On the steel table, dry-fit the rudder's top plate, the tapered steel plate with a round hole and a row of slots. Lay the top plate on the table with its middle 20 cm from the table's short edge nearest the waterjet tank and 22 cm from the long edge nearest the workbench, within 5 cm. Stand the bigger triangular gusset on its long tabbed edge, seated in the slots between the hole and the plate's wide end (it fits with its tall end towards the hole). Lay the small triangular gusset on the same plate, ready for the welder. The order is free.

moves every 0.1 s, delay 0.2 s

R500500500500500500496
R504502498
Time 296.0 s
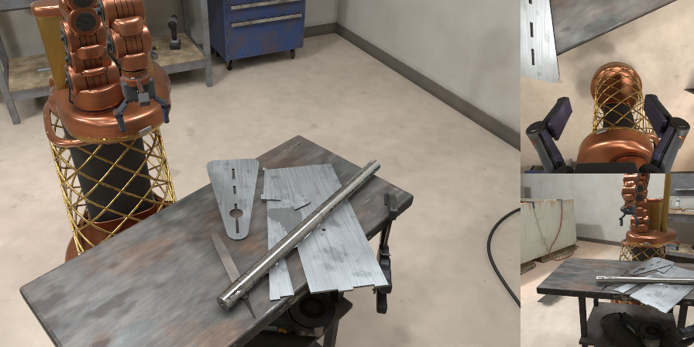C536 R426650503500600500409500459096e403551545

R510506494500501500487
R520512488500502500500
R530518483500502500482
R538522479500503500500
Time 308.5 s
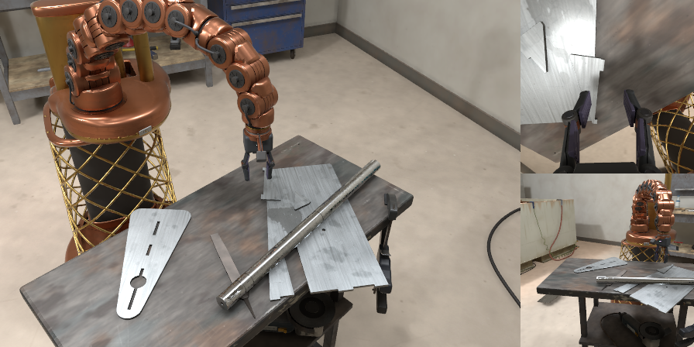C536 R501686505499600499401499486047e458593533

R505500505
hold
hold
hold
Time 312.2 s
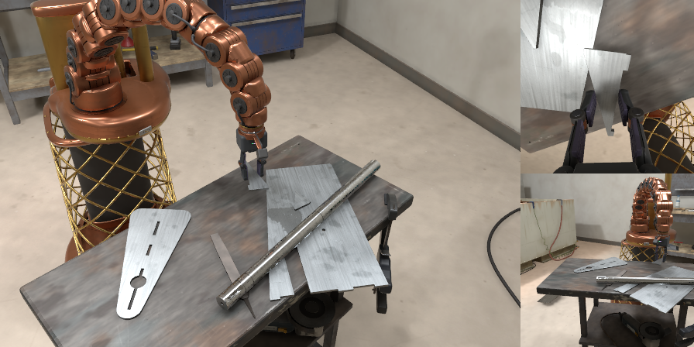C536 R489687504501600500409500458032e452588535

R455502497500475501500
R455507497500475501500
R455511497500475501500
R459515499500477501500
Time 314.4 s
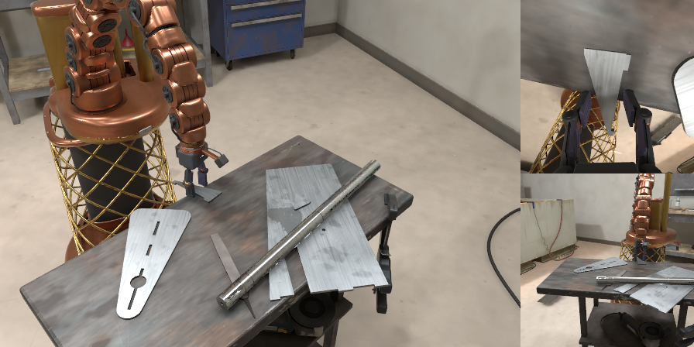C536 R455698502499600500453499412046e435585528

R500485504486498506497
R500489507480498509494
R498496512476497511500
R498502514473497512496e534528585
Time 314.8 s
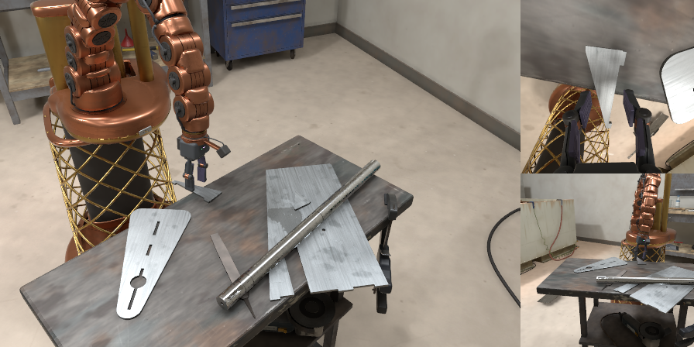C536 R455693504492598480456479413040e442582546

R498504516472497512500e529539586
R500503517472496511495e522548586
R500503517473496511500
R499503517473497512495
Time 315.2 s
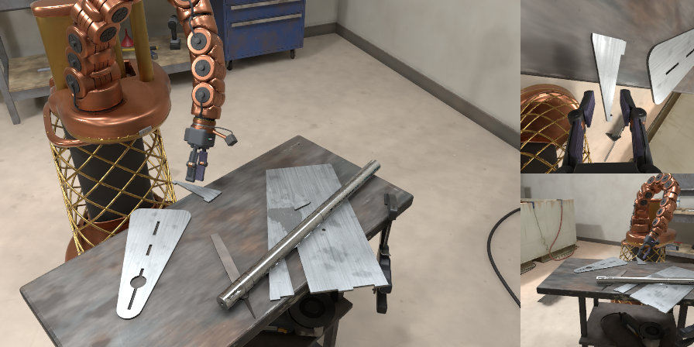C536 R454694510480580443466440428033e453598582

R498504517473497512500e504559557
R498504516473497512500e506550539
R499505511474498512500e509546522
R499506506476498511500e511545508
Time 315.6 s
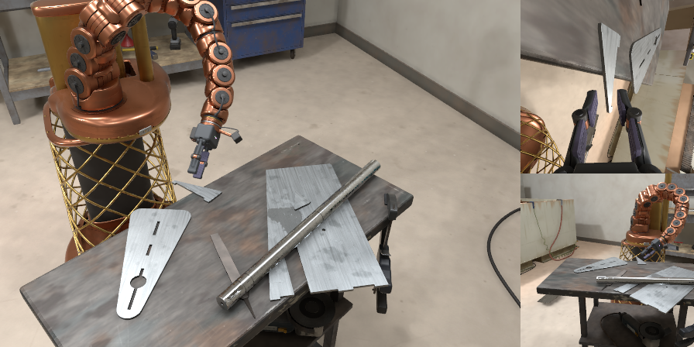C536 R453696517473547416482412457028e455622608

R499509500478498509500e512542496
R498511495480498508497e513542485
R499512493484498507497e512536480
R498509494488499505500e510526482
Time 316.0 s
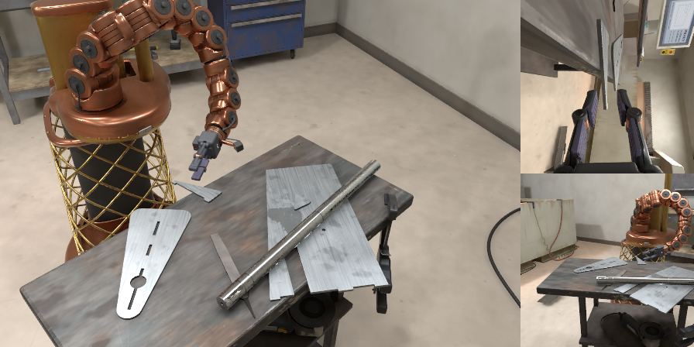C536 R453699518473513405495401488028e459641609

R499505497493499503500e507516489
hold
R500500499
hold
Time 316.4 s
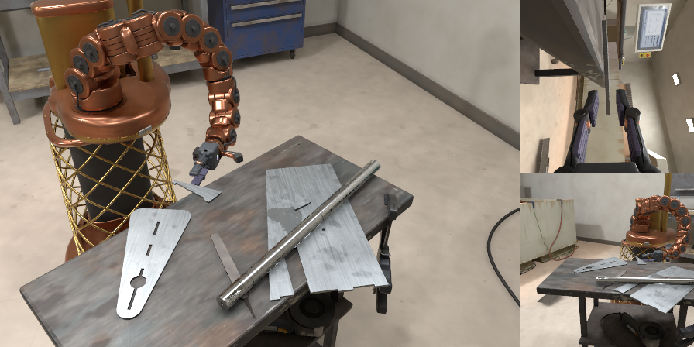C536 R453701516474500403500400500025e462648604

hold
hold
R498500495
R496500489e504500491
R495499486e508500488
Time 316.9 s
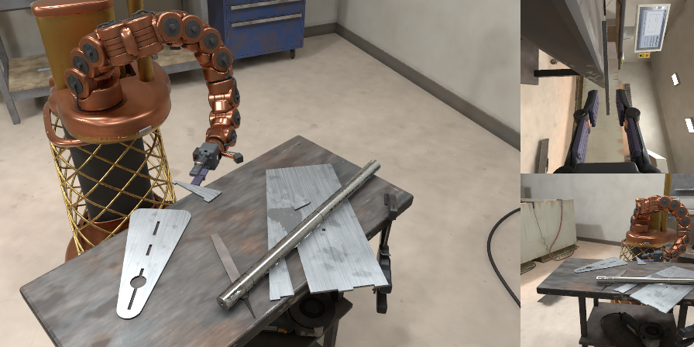C536 R453702516474500403500400500025e462649603

R496500486e508499487
R496500487e506499488
R497500490e504500490
R498500494
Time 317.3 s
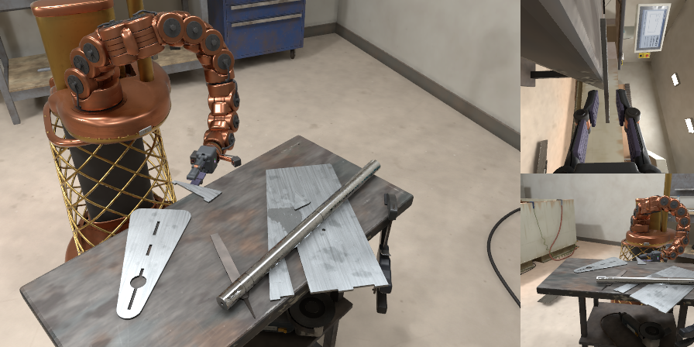C536 R451701510474500403500400500025e465649597

hold
hold
R500500501500500500475
hold
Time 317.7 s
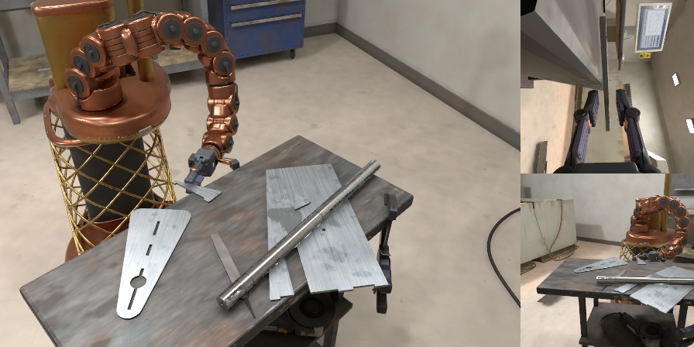C536 R450701508474500403500400500025e466649596

hold
hold
hold
hold
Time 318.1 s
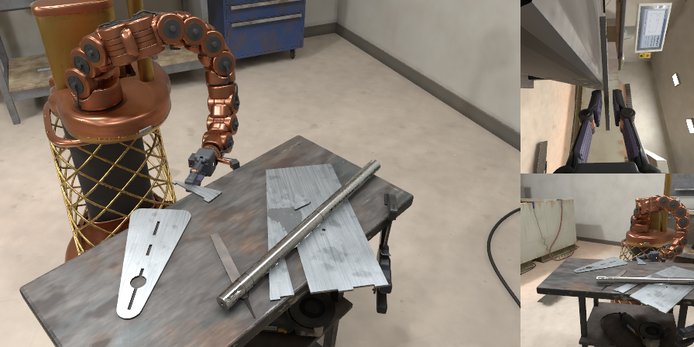C536 R450701508474500403500400500007e466649596

hold
hold
hold
hold
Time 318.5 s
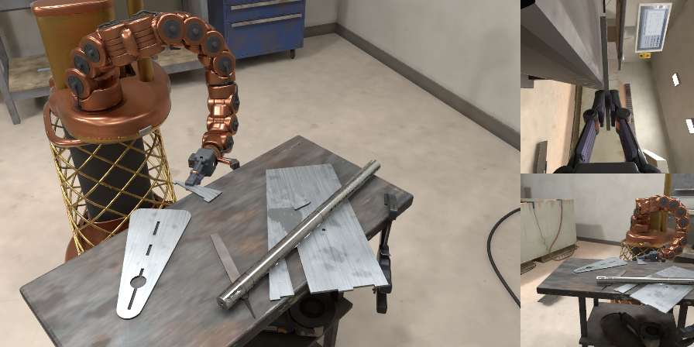C536 R450701508474500403500400500006e466649596

R499492500
R499484499500501499500
R497478493502503494500
R494476485505506488500
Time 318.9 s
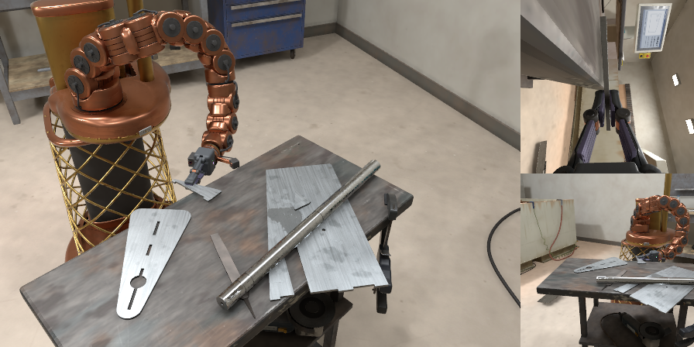C536 R450698508474501403500400499006e465646597

R491479477508509481500
R490483472510512477500
R489486470510513476500
R490486469510512476500
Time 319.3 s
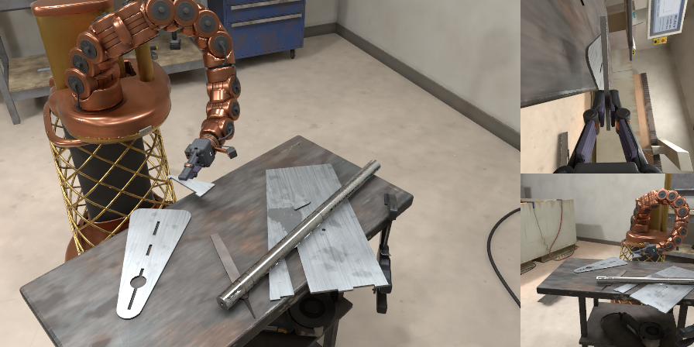C536 R447690499464519409475404490006e465627588

R490487469510511476500
R490489469510512475500
R490490468510512475500
R490493467510512476500
